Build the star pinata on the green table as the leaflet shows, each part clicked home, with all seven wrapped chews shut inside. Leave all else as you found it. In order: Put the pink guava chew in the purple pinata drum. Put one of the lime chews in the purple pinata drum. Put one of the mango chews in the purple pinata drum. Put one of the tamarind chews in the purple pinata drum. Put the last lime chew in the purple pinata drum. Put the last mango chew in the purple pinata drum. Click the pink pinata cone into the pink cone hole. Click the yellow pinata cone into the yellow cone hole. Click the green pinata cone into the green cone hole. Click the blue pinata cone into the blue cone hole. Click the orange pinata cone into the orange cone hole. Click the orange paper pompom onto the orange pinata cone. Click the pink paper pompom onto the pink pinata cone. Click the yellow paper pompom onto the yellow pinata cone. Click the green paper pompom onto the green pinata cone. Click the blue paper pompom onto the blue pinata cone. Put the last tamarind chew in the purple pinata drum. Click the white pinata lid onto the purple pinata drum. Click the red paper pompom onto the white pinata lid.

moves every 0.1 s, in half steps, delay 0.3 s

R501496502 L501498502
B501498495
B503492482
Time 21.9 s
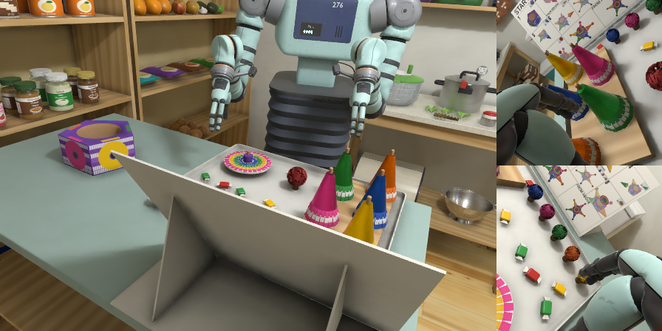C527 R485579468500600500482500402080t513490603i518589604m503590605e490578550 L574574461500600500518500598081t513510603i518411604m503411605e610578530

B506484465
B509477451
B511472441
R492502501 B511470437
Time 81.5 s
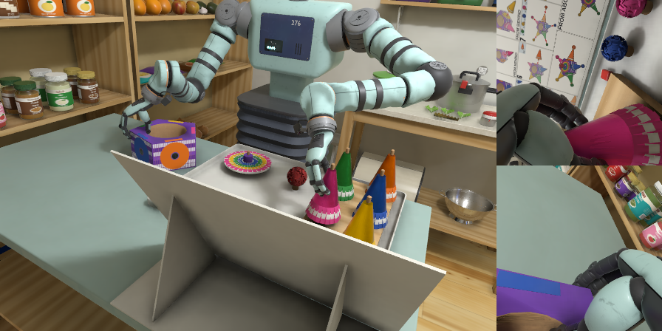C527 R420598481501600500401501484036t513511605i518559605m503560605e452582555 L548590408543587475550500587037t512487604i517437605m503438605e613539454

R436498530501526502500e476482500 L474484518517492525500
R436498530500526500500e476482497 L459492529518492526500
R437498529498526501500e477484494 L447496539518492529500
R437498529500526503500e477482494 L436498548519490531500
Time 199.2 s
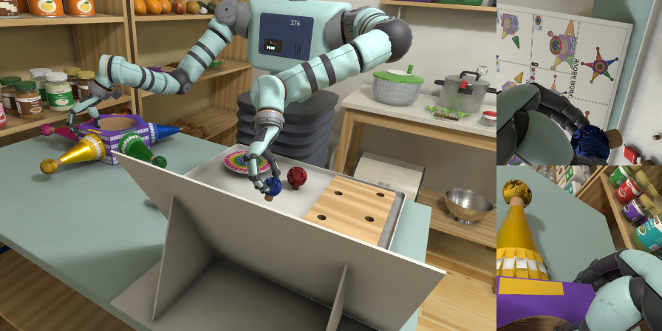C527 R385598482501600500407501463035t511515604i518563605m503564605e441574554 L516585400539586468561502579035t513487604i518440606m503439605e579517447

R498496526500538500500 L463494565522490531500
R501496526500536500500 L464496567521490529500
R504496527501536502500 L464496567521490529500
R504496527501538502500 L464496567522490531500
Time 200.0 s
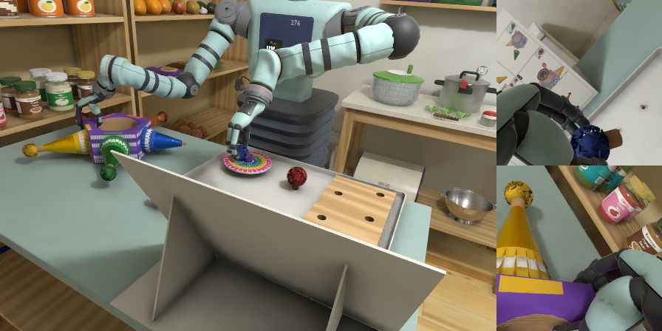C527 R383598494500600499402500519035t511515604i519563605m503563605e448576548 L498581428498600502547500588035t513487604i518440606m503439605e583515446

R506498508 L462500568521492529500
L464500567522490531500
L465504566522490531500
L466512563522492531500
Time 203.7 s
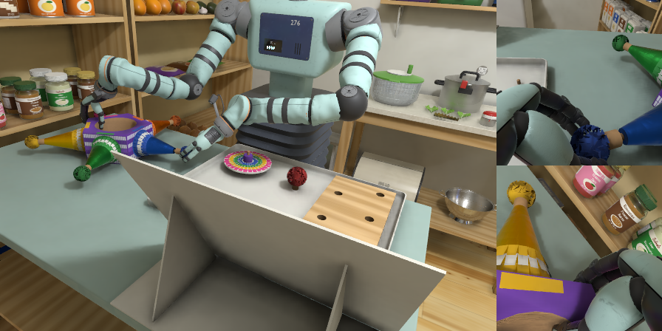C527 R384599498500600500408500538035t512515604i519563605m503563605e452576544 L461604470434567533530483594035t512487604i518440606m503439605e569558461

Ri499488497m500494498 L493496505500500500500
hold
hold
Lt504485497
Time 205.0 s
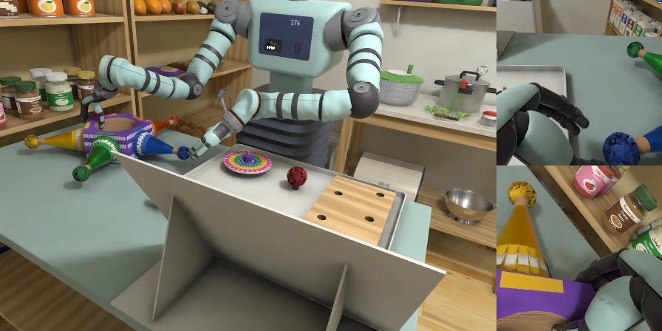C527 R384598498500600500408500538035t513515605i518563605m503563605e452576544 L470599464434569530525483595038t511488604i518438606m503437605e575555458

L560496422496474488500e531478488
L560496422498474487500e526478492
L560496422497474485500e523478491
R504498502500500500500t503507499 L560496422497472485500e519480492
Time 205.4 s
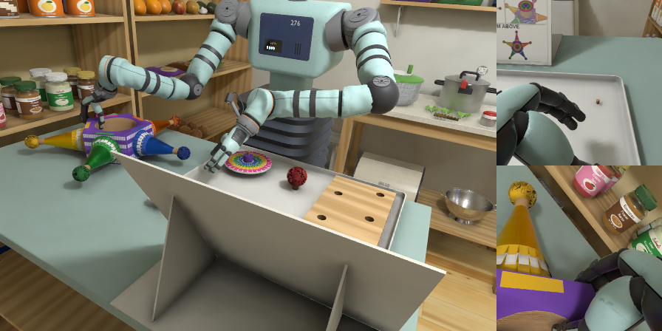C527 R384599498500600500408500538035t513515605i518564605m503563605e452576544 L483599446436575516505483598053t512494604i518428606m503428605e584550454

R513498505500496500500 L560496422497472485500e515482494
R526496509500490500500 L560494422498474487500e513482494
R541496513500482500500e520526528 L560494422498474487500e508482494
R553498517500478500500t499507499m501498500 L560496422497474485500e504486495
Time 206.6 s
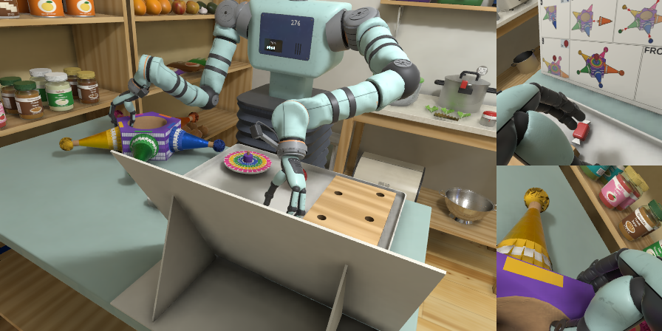C527 R407599504500600500400500506035t515516605i518564605m504563605e465588558 L522599391464591481445495583053t513494604i518428606m503428605e591539450

R517498507e494502516 L507518493
R505498504502498499500 L501504502
hold
hold
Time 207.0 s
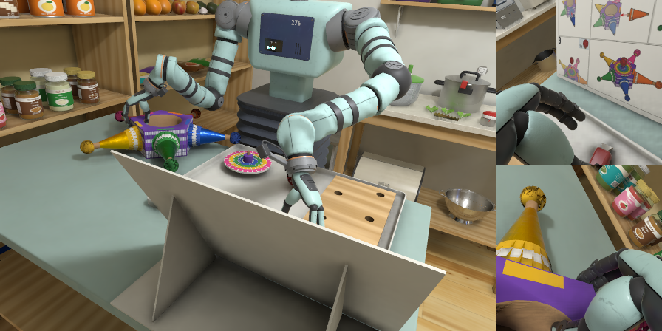C527 R416599506500600500400500493035t514516605i518564605m504563605e469592565 L529603382471593476436500577053t513494604i518428606m503428605e587541450

hold
Rt497506498
R500500503
R498500504 L498496504
hold
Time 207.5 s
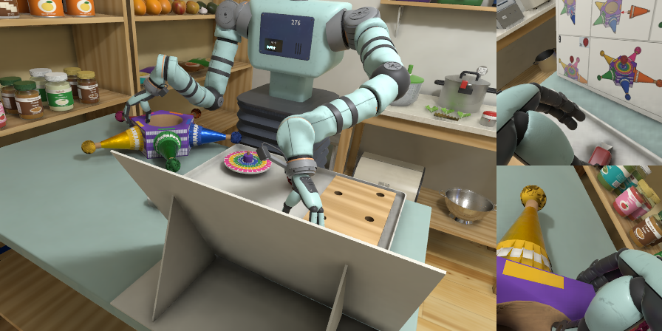C527 R416599506500600500400500493035t513516604i518564605m504563605e469591566 L529603382471593476436500577053t513494604i518428606m503428605e586541450

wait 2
Rt498504500i500498500m500499500 L501510502t500494500i500504500m500505500
R500496503t500501500i500501500m500499500 L501526502
Rt500499500m500501500 L502530503t500494500i500504500m500505500
R501492502t500498500i500502500m500502500 L502530503t500495500i500504500m500505500
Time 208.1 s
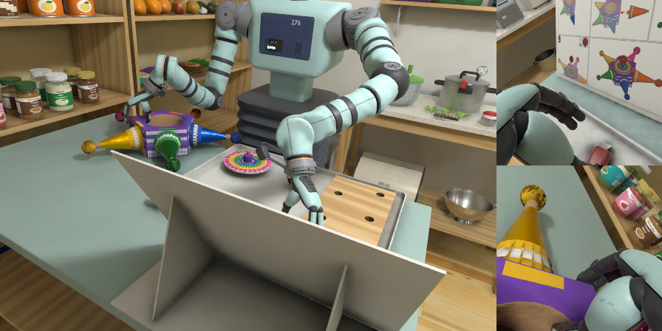C527 R416599506500600500400500493035t513515604i518563605m504563605e469591566 L529603382471593476436500577053t513494604i518428606m503428605e586541450

R501480502t500498500i500502500m500503500 L501524504t500496500i500505500m500505500
R500464503t500497500i500503500m500503500 L502516503t500496500i500505500m500505500
R493448507500494500500t500492500i500508500m500509500 L501508502t500496500i500506500m500505500
R485440513500486500500t499488500i500512500m500512500 Lt500496500i500506500m500505500
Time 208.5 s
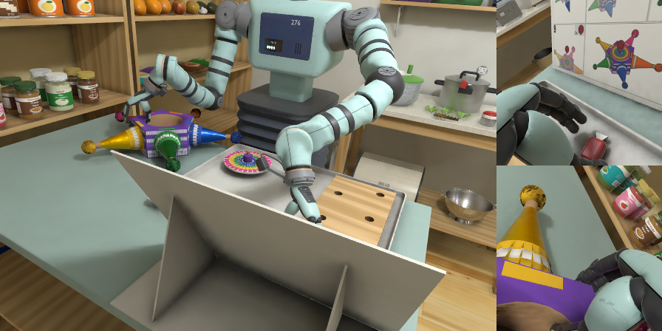C527 R416598506500600500400500493038t514513604i518565605m503564605e469591566 L529610382471593476436500577041t513487604i518433606m503434605e584545452

R471456521500476500500m500510500 L500498503500502500500t500496500i500506500m500505500
R459476529500468500500e450496533 Lt500496500i500506500m500505500
R454486532500466500500e436496552 Lt500496500i500507500m500505500
R454486535500464500500e439492555 Lt500496500i500507499m500505500
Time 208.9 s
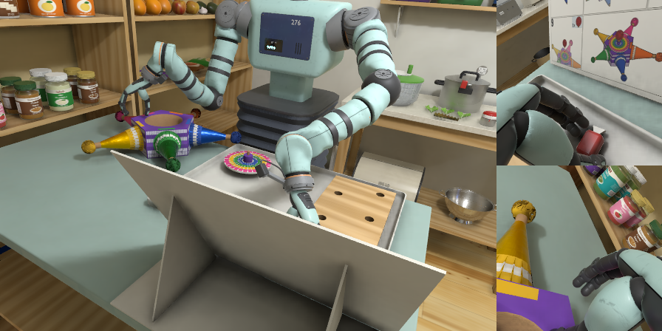C527 R414588508500600500401500488054t513506604i518573605m503573605e469590560 L529613382471593476436500577030t513483604i518440606m504440605e583546452

R455484534500464500500e445488551 Lt500496500i500507499m500505500
R457484533500466500500e444482556 Lt500501500i500502500m500505500
R459484531498466501500e447480557 Lm500505500
R459486531497464500500e454480549 Lm500502500
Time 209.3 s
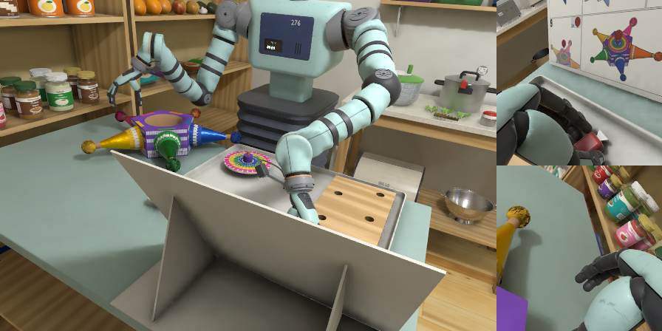C527 R405585514500600500407500463065t512500604i518578605m503578605e457589570 L529613382471593476436500577020t513479604i518447606m504446605e583546452

R459486531499466498500e461478539 Lt500493499i500504499m500499500
R460486530500470500500 Lt500489498i500506498m500500499
R468488525500474500500 L501498502
R477490519500480500500 Lt501491498m500502499
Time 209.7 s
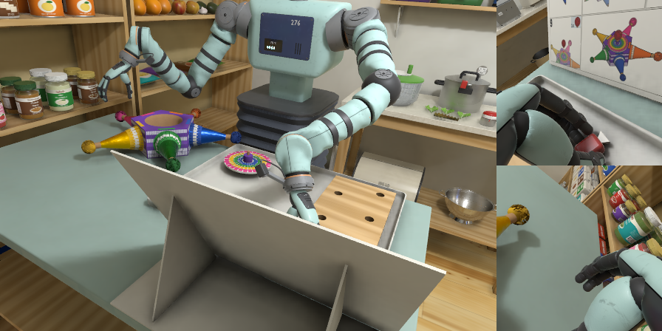C527 R395582521500600500421500439065t512500604i518578605m503578605e446585581 L529613382471593476437500577019t513481605i518449606m504451605e583546452

R490492510498490501500
Lt501493499
Lt501494499i499505499
R503496500
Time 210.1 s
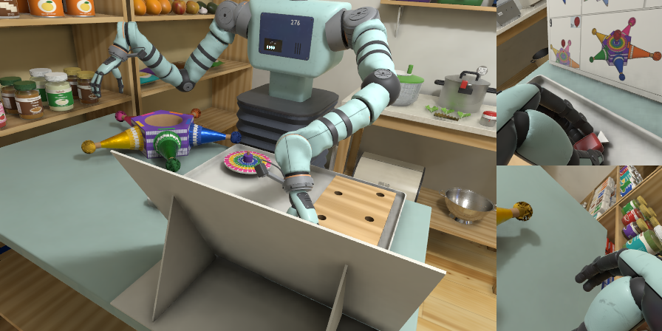C527 R387580526501600501435501424065t512500604i518578605m503578605e440580587 L529613382471593476437500577016t512478604i518449606m504449605e583546452

R501496502
hold
R503496500 L503500500
R503494500
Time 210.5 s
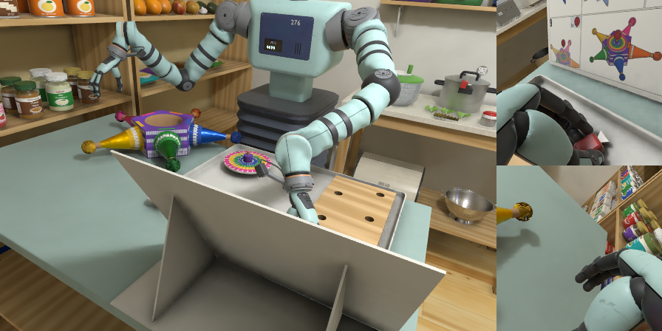C527 R387580526500600500435500424065t512500604i518578605m503578605e440580588 L529613382471593476437500577016t512478605i518449606m504449605e583546452

L504500502
Lt501493499i500505498
Lt501492498i500506498
hold
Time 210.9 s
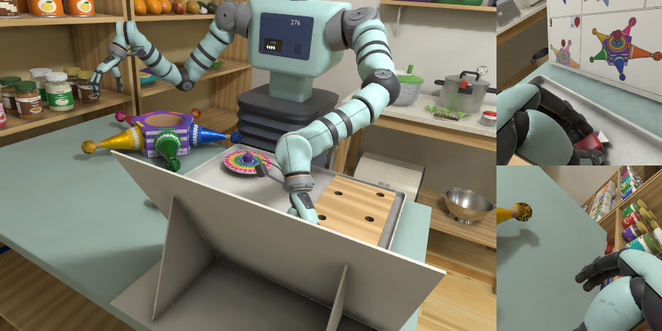C527 R387579526500600500435500424065t512500604i518578605m503578605e439580587 L529613382471593476437500577016t513478605i517449606m504449605e583546452

L503488500
L501468502
L499442506499504498500t501493499
L495422511499512496500t501494499i500504499m500501500e526458484
L488414521500522493500t501493499i500505499e529450485
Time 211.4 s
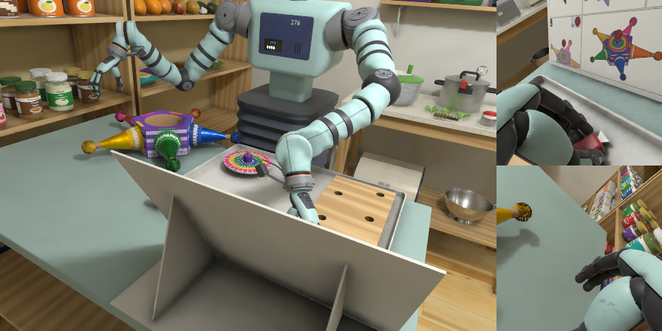C527 R387579526500600500435500424065t512500604i518578605m503578605e439580587 L529612382471593476437500577016t513478605i518449606m504449605e584546452

L480410531499530491500t501492498i500505498
L469420543498534490500i499506498m500502499
L458440559498536490500m500503499
L447460571499534491500
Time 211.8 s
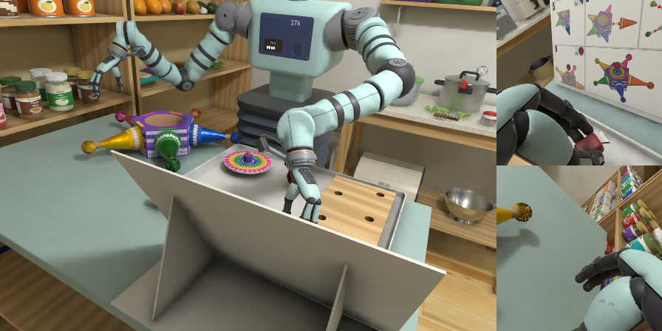C527 R387579526500600500435500424065t512500604i518578605m503578605e439580587 L527598384472593478444503583017t513478605i518449606m504449605e590538449

L440478578499532491500
L436490584499532491500e473494497
L438494585499530491500
L439496587499530491500
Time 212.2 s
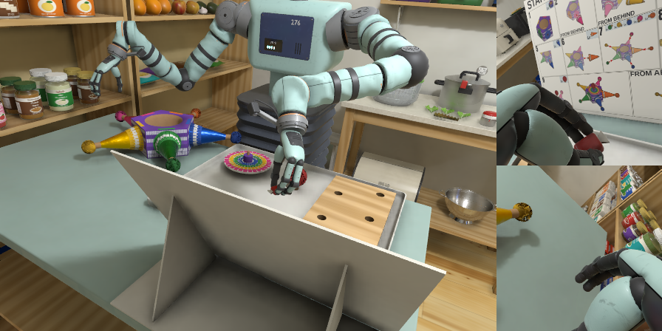C527 R387579526500600500435500424065t512500604i518578605m503578605e439580587 L519584396474595483467508594016t513478604i517449606m504449605e593532448

L439496587499530491500m500502499
L438496585499530491500t500494499i500505498m500501499
L439496584499530491500e449500504
L440496586499530491500e446498506
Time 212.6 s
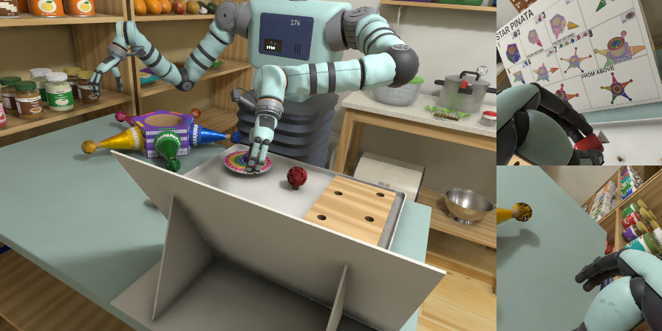C527 R387579526500600500435500424065t512500604i518578605m503578605e439580587 L505583415477596487491512599016t513478604i517449606m504450605e587531448

L440496586499528491500i500504499e441502510
L438496585499528491500e439504514
L438496585499530491500e438504516
L440496586500530493500e438502519
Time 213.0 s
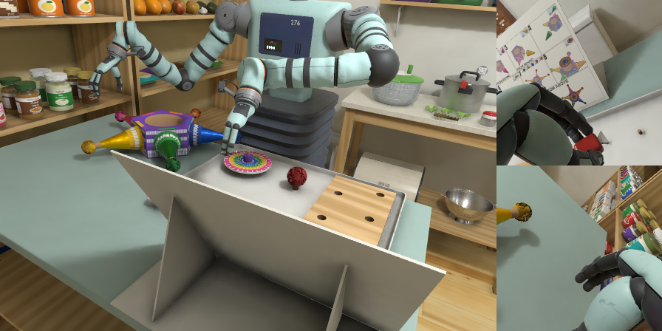C527 R387579526500600500435500424065t512500604i518578605m503578605e439580587 L491583434482598490514513598017t512478605i517450605m504449605e576532449

L440496586498530494500e437500522
L441496583497530492500t501493499i500505499m500502500e436500528
L441496583499530491500t501492498i500506498e434498531
L440496586500530493500m500503499e433496537
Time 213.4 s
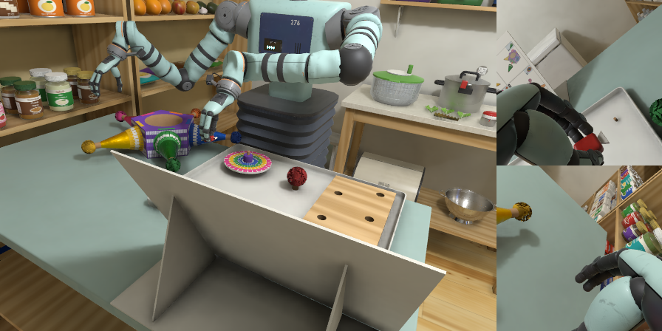C527 R387579526500600500435500424065t512500604i518578605m503578605e439580587 L477583453487599492536512592017t512478605i518449606m504449605e561533452

L440496586498528494500
L439494584498530494500
L440496586500530493500
L441496583499530491500
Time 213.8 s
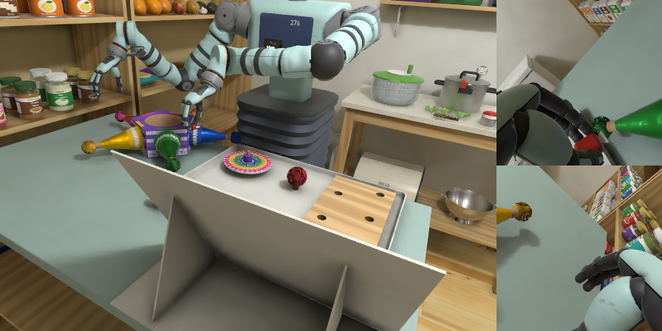C527 R387579526500600500435500424065t512500604i518578605m503578605e439580587 L463583472492599493557511581016t512478605i518450606m504449605e547532460

L444498581497532492500
L450500572497536492500e452484550
L460506558499536491500e461468542
L473520541497534492500e468470535
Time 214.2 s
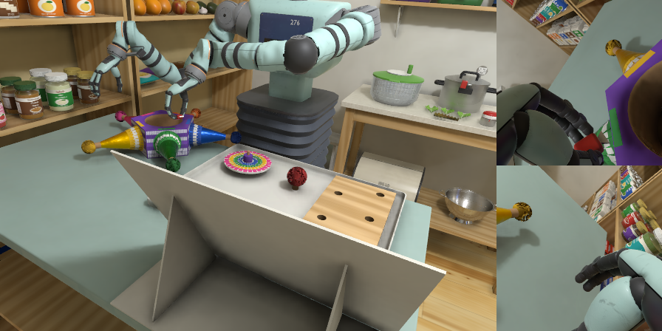C527 R387579526500600500435500424065t512500604i518578605m503578605e439580587 L449583490497600493575507566016t512478604i518450605m504449605e533532471

L483542524494530492500e479494532
L493560507491522491500
L503568493491512494500
L509566489490504497500e501548519
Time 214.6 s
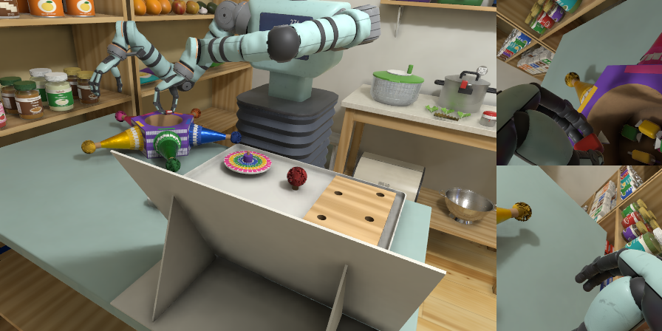C527 R387579526500600500435500424065t512500604i518578605m503578605e439580587 L440586504502599490590502544016t512478604i518450605m504449605e524527481

L509550491492500499500
L507530493494500499500t502492498
R504496502 Lt502494499i499504499m500502499
L503500500
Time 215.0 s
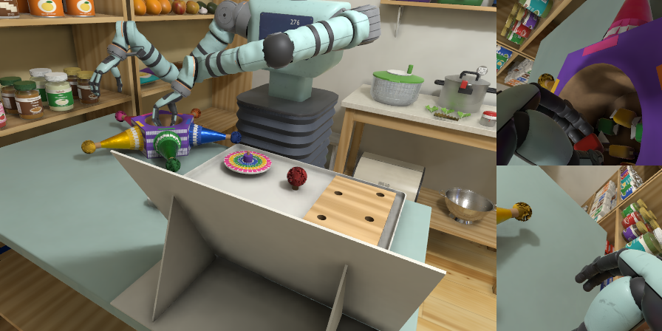C527 R387579526500600500435500424065t512500604i518578605m503578605e439580587 L439601503507598483594500534016t512478604i518450605m504449605e522534486

hold
Lm500501500
hold
L504496499
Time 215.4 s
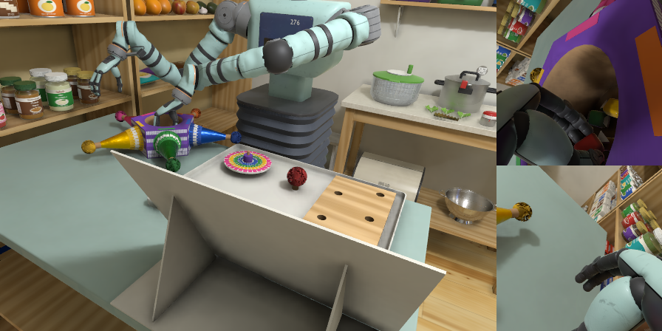C527 R387579526500600500435500424065t512500604i518578605m503578605e440580587 L439605502507598480594500534017t513478604i517449606m504450605e522537488

hold
L504496499
hold
hold
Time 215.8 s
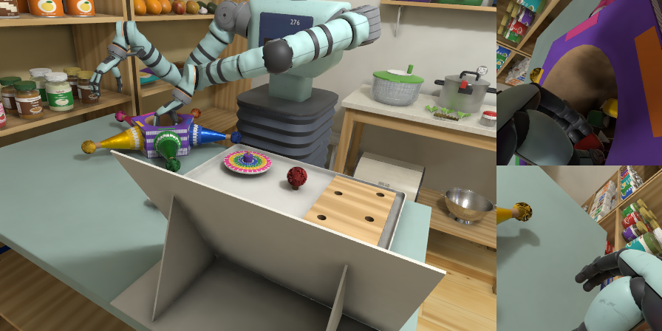C527 R387579526500600500435500424065t512500604i518578605m503578605e440580587 L439605502507598480594500534017t513478605i517449606m503449605e522537488

Rt500505500i500497500m500497500 L504494502t500495499i500504499
R506496498i500498500m500499500 L504490502t500498500i500501500m500501500
R529498489500496500500t500509500i500495500m500497500 L501478504503500500500t500501500i500499500m500499500
R556502478500492500500t500502500i500499500m500499500 L499462508507500503500t500501500i500499500m500498500
R576504469500490500500t500505500i500496500m500498500e526520489 L500440510508500504500t500502500i500498500m500498500
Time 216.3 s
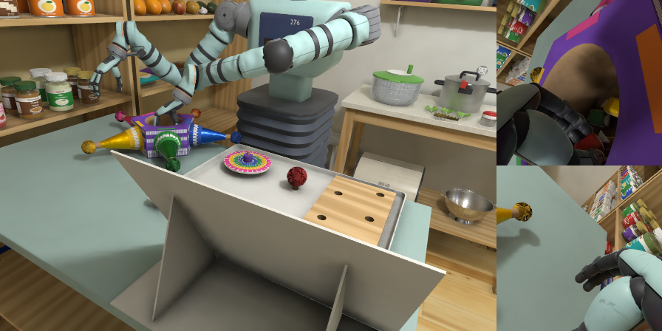C527 R387579526500600500435500424063t512501604i518578605m503577605e440580587 L440605502507598480594500534017t513478605i517449606m503449605e522536487

R588504462500490500500t500498500i500499500m500498500e530522484 L506422508511500505500t500503500i500497500m500497500
R593504459500488500500e529520482 L530428491511498505500t500505500i500493500m500493500e522450451
R595504458500488500500e531518481 L560444470510496503500t500510500i500487500m500487500e539452431
R595506458499488498500e531518478 L581468455506496501500t500514500i500484500m500484500e558468425
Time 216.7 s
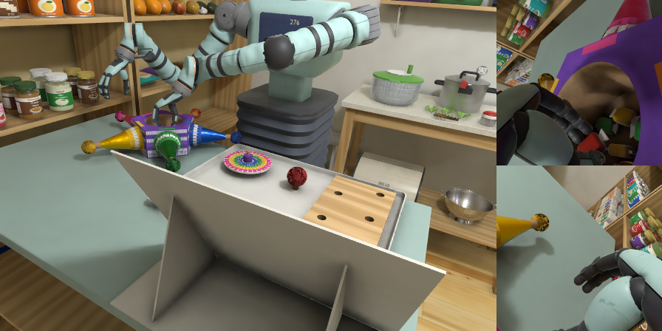C527 R397580522500600500439500421054t513507604i518574605m503575605e443583586 L439597504506599484594500534020t513480605i517447606m503448605e523533485

R596506460500488497500e533516477 L588486448503496500500t500514500i500484499m500484500
R595506461502488499500e533514474 L591492446502494499500t500508499i500490499
R593504459499488498500e535512473 L591494446503494498500t500503500
R592506460499488498500e535512470 L591496446503494498500
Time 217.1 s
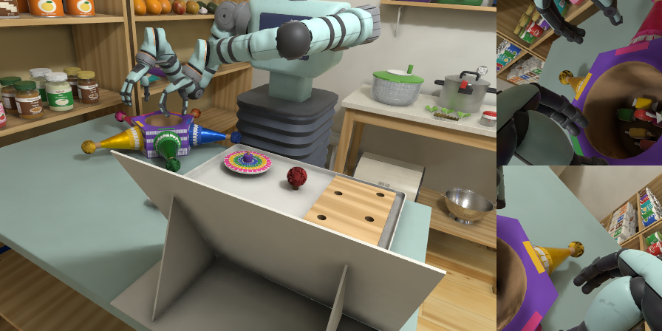C527 R417582512500600500446500416055t512506604i518573605m503574605e450587582 L450585498503599490593501536042t513489605i517435606m503435606e531523470

R593506462500488500500 L591496446502496499500
R595506461500488500500 L593496445502496499500
R593504459499488498500e507498475 L593494445502494499500
R593504459499488498500e494494475 L591494446502494499500
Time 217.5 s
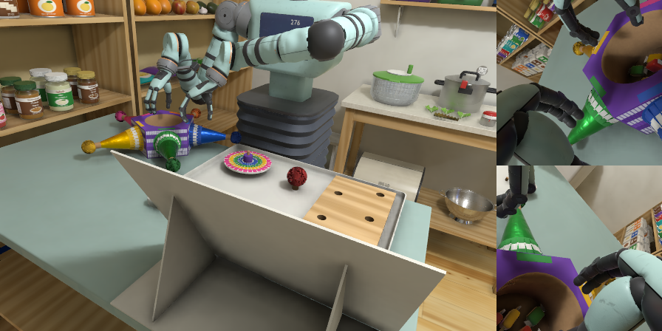C527 R438584503500600500454500411055t512506604i518573605m503574605e458590576 L469584486502600492592501539060t513497605i518425605m503425605e548521457

R593506462499488498500e489490471 L590496447502494499500
R593506462499488498500e496490463 L591496446502494499500
R592506460500488497500e495486457 L591494446502496499500
R592506460500486497500e487480450 L591496446502496499500
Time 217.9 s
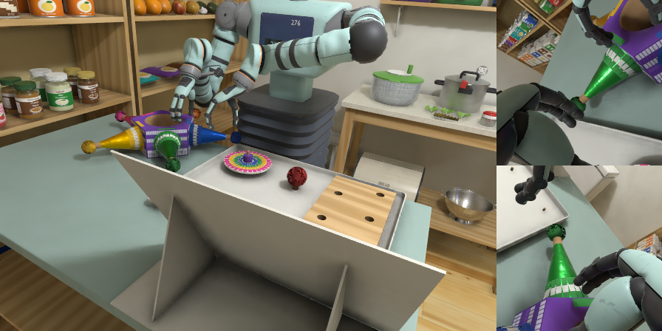C527 R458586494499600500462500408055t512506604i518573605m503574605e462591570 L489583474502600494590501543060t513497605i517425605m503425605e570519448

R592506460499488498500e488478448 L590496447502494499500
R590506461499488498500e485472440 L590494447503494500500
R590506461499488498500e479460432 L589492445
R585508465499488498500e477452428 L588494448502496499500
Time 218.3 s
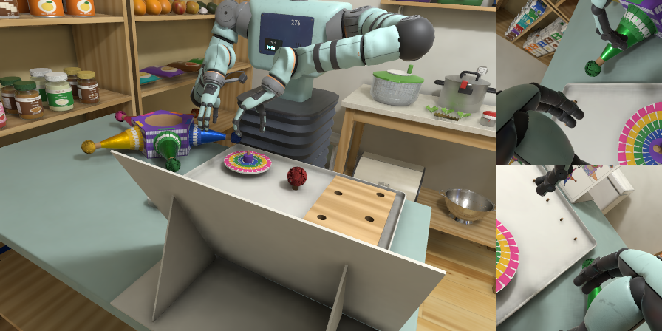C527 R479588485500600501471500404055t513506604i518573605m503574605e461588561 L508582462502600495589501546060t513497605i517425605m503425605e594515447

R576512469499490498500e480450433 L588494448502494499500
R548524478500494497500e489468459 L586494449502494499500
R523528491500496497500e494488487 L587492449502494499500
R508518497 L586492449501494502500
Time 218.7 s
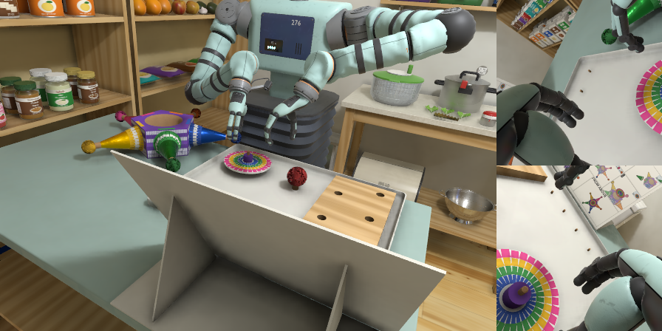C527 R499590476499600500479500402055t513506604i518573605m503574605e458580547 L528581450501600496587501549060t513497605i517425605m503425605e616510453

L585492450501496502500
L587494449502496499500
L587492446502494499500
L584492449
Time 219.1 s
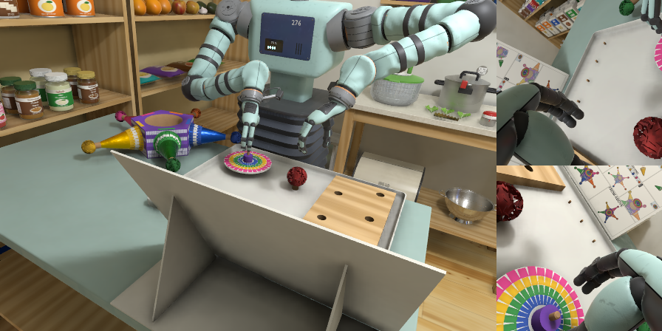C527 R506596472500600501482500402055t513506604i518573605m503574605e456576541 L548581438500600498585501553060t513497605i517425605m503425605e632504463

L577494453500496500500
L564494462500496500500
L548494474
L525494487
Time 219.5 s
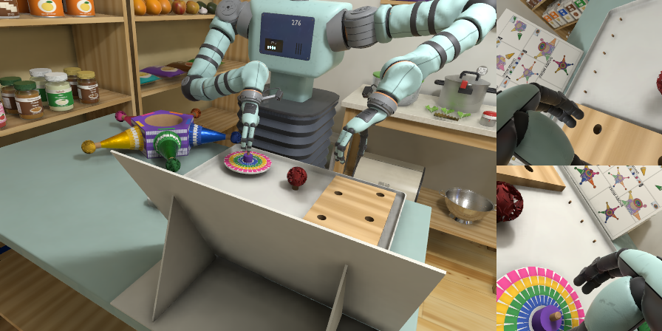C527 R506596472500600500482500402055t513506604i518573605m503574605e456576541 L567580426500600499583500555060t513497605i517425605m503425605e641500472

hold
hold
hold
hold
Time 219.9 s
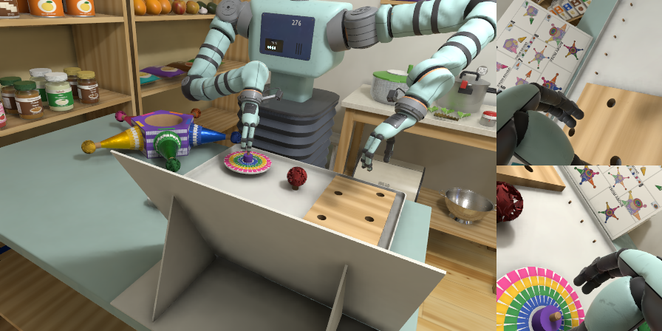C527 R506596472500600500482500402055t513506604i518573605m503574605e456576541 L578579419500600500582500557060t513497605i517425605m503425605e643499475

hold
L496498505
hold
hold
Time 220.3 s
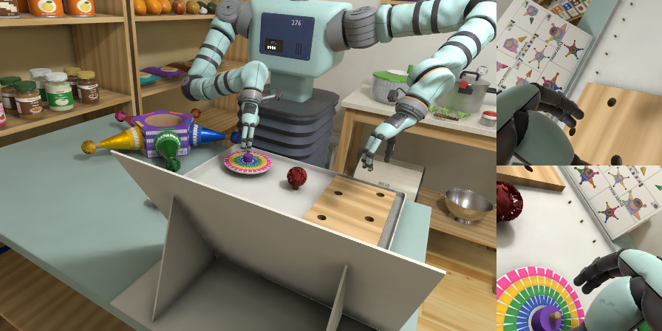C527 R506596472500600500482500402055t513506604i518573605m503574605e456576541 L578579419500600500582500557060t513497605i517425605m503425605e643499475

R500498503t500502500i500499500 L498496504
R498508504t500506500i500495500m500495500
R499518506
R501524504t500505500i500495500m500495500
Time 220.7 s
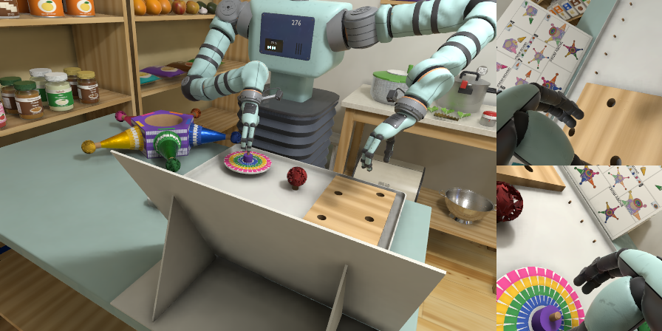C527 R506596472500600500482500402055t513506604i518573605m503574605e456576541 L577579419500600500582500557060t513497605i517425605m503425605e643499475

R500526503t500504500i500495500m500495500
R500524503t500504500i500495500m500495500
R500520503t500504500i500495500m500495500
R498516504t500504500i500495500m500495500
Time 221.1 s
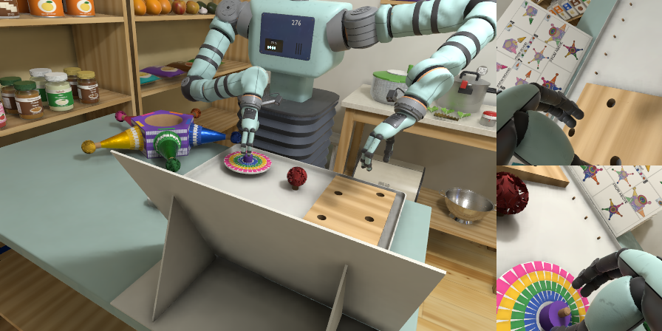C527 R506601473500600500482500402044t513511604i518567605m504568605e456577543 L577579419500600500582500557060t513497605i517425605m503425605e643499475

R498512504t500504500i500495500m500495500
Rt500504500i500495500m500495500
Ri500495500m500495500
Rt500504500i500495500m500495500
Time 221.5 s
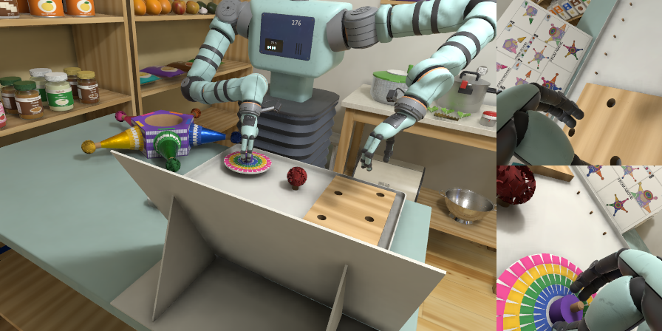C527 R506605473500600500482500402033t513516604i518561605m504562605e455577544 L577579419500600500582500557060t513497605i517425605m503425605e643499475

Rt500504500i500495500m500495500
Rt500499500i500500499m500495500
Rt500502499i500498499m500499499
Rt500507499i500496499
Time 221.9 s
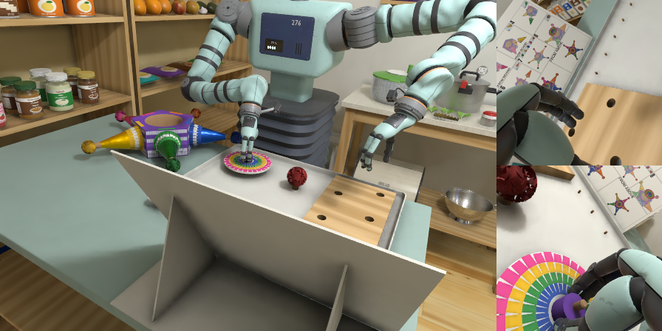C527 R506606473500600500482500402024t513519604i518556606m504556605e455578544 L577579419500600500582500557060t513497605i517425605m503425605e643499475

Rt501510498i500495499m500500499
Rm500498499
Ri500495499
Ri499494499m500497499
hold
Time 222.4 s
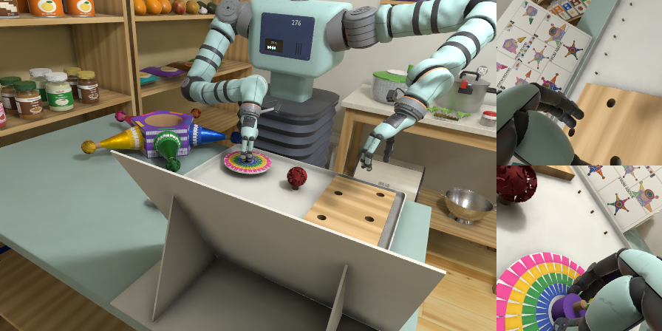C527 R506606473500600500482500402023t513520604i518555605m503556605e455578544 L577579419500600500582500557060t513497605i517425605m503425605e643499475

R498498501
Ri500494498
hold
Rt501509498
